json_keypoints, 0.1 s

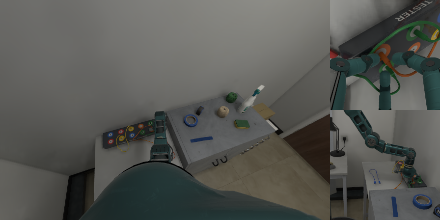R 571 -30 78, 42 41 -81, 57 58 59, 24, tips 0 -19 151, 19 11 151, -19 11 151. Base. Camera 103 -17 912, 59 -14 -79, -23 -97 0
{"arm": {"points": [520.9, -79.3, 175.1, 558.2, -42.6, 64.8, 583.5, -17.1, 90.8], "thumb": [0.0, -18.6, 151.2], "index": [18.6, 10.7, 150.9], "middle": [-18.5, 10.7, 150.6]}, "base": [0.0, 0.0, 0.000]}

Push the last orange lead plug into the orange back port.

{"arm": {"points": [511.8, -87.7, 199.4, 555.7, -45.0, 95.7, 567.4, -33.1, 107.6], "thumb": [0.0, -8.2, 147.1], "index": [7.6, 4.7, 145.9], "middle": [-7.5, 4.7, 145.6]}}
